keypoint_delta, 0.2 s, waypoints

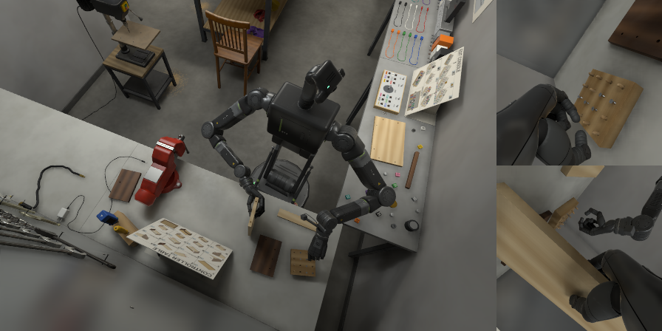R 13 1218 279, -24 -2 -97, 96 14 -24, 9, tips 15 39 123, 22 64 125, 4 63 124, -12 61 122, -27 59 109. L 313 1308 109, 18 96 -20, 49 9 87, 5, tips 17 -33 106, 18 -61 107, 6 -44 74, -10 -40 66, -22 -39 59. Base. Camera 1380, -1 91 41, 100 1 0

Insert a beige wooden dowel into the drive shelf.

R500503501508503499491501503t509538477i498475489m501491496r501495499l501499499 L506516506503501501497500494t500500499i500500500m500499500r500500499l500501500 B500500500
